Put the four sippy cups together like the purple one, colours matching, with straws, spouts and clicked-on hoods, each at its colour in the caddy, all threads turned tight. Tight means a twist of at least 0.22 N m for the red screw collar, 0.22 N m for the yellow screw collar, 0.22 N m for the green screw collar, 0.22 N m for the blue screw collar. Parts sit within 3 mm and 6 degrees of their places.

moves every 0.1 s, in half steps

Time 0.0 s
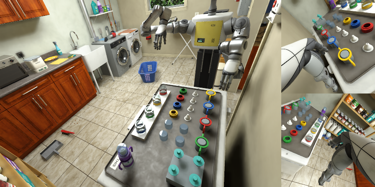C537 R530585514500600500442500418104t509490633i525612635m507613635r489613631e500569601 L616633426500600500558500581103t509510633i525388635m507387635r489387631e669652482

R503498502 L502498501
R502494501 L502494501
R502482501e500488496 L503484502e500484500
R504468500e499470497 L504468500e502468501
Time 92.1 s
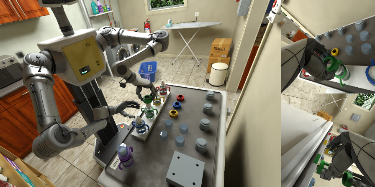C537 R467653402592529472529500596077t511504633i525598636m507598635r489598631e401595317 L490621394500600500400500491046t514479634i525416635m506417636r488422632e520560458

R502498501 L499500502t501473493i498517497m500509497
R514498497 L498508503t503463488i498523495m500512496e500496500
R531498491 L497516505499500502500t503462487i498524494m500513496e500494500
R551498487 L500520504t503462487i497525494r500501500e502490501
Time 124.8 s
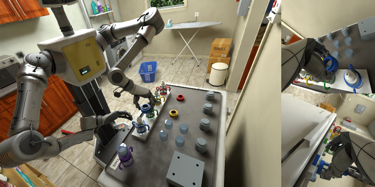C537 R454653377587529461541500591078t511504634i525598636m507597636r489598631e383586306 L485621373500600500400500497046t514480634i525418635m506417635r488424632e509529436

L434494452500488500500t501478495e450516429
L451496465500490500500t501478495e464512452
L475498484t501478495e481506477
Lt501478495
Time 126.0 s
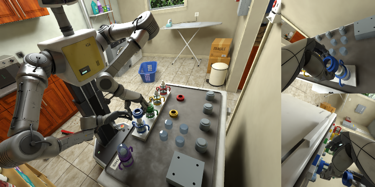C537 R454653377587529461541500591078t511504634i525598636m507597636r489598631e383586306 L476621367500600501400500492046t514480634i525418635m506417635r488424632e501531426

Lt501478495
Lt501478495
R508498498 L498502503t503467491i498520496m500512497
R524498491 L496512502497498501500t503462488i498523494m500513496
R543498484 L497520501t504461487i498524494m500515496
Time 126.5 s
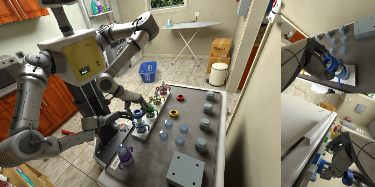C537 R457653376587529461541500591078t511504634i525598636m507597636r489598631e384585306 L476623367500600500400500491045t514479634i526418635m507417635r488424632e501532425

R558498479e532476498 L499524502t504461487r500501500
R565498475t501504500i500499499m500497499r500497500e538472500 L499526502t504461487
R566498473t501507500i500495499m500493499r500493500e535474501 L499526502t504461487i497525494
R558498475t502510500i500492500m500490500r500490500e528480501 L500522504t504462487
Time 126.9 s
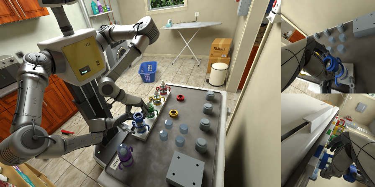C537 R470653370587529461541500591068t512509634i525594635m507592635r489593631e391581306 L476628367500600500400500491045t514479634i526418635m507417635r488425632e501536424

R544498482t502510500i500491500m500490500r500489500e522486502 L498516503t504461487
R529496492t502511500i500490500m500490500r500489500 L498510503t504461488
R513498498t501503500i500490500m500501500r500495500 L498506503t504462488
Rt500512499i500495500m500498500r500498500 Lt504461487
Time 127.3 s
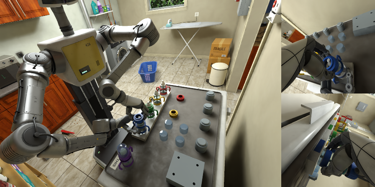C537 R476653368587529461540500591054t513515634i525584636m507586635r489584632e394579306 L476631367500600499400500491045t514479634i526418636m507417635r488425632e501538424

Rt502528494i499489498m500494498r500496499 Lt504461487i497524494
Rt503539489i498482496m500489497r500494499 Lt504462488
Rt503537490 Lt504462487
Rt503539488i499477495m500485497 Lt504461487
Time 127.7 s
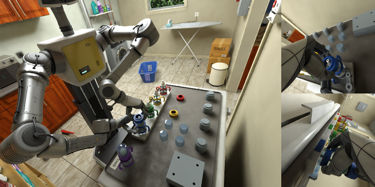C537 R476653368587529461541500591051t513519634i524585635m507585635r489585631e394579306 L476631367500600499400500491045t514479634i526418636m507417635r488425632e501538424

Rt503539488 Lt504461487
Rt503539488 Lt504461487
Rt503539488m499486497 Lt504461487
Rt503539488 Lt504461487
Rt503539488 L504498498t504461487
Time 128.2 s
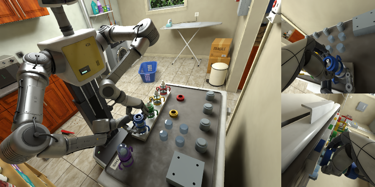C537 R476653368587529461541500591050t513518634i525585635m506585635r489585631e394579306 L476631367500600499400500491045t514479634i526418636m507417635r488425632e501538424

Rt503539488 L508500495t504461488
Rt503539488 Lt504461488
Rt503539488 L502502501t504461488
Rt503539488 L499508502t504462488
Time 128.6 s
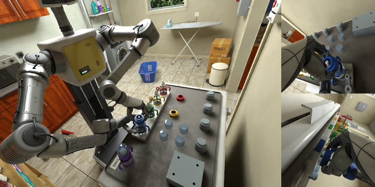C537 R476653368587529461541500591050t513518634i525585635m506585635r489585631e394579306 L477631366500600499400500491045t514479634i526418636m507417635r488425632e501539424

Rt503539488 L499512502t504462488
Rt503539488 L501514503t504462488
Rt503539488 L501514503t504462488
Rt503539488 L500512504t505462488
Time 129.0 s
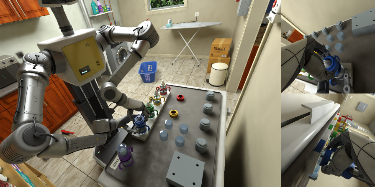C537 R475653368587529461541500591050t513519634i525585635m507585635r489585631e394579306 L477634366500600500400500491045t514479634i526419636m507418635r488425632e500541423

Rt503539488 L500512504t505461487
Rt503539488 Lt505461487
Rt502539488 Lt505461487
Rt502539488 Lt505461487
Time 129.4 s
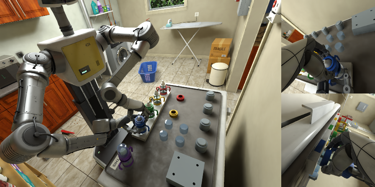C537 R475653368587529461541500591050t513518634i526585635m507585635r489585631e394579306 L477635366500600500400500491045t514479634i526419636m507418635r488425632e500541423

Rt502539488 Lt505461487
Rt502539488 L499504502t505461487
Rt502539488 L499496502t505461487
Rt502539488 L499486502t505461487
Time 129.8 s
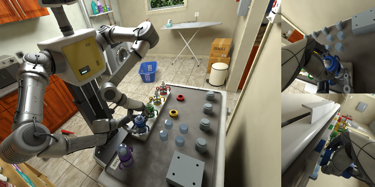C537 R476653368587529461541500591050t513518634i525585635m507585635r489585631e394579306 L477634366500600500400500491045t514479634i526419636m507417635r488425632e500541423

Rt502539488 L501480503t505461487
Rt502539488 L501478503t505461487
Rt502539488 L500482504t505462487
Rt502539488 L498488503t505462488
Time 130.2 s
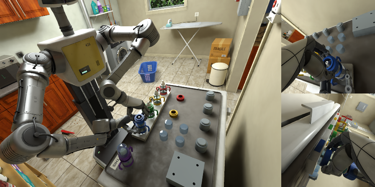C537 R476653368587529461541500591050t513518634i525585635m506585635r489585631e394579306 L477631366500600499400500491045t514479634i526419636m507417635r488425632e501539424

Rt502539488m500486497 L499494502t505462488
Rt502539488 Lt505462488
Rt502539488 Lt505462488
Rt502539488 Lt505463488
Rt502539488 Lt505463488
Rt502539488 L497500505t505463488
Rt502539488 L497502508t505463488
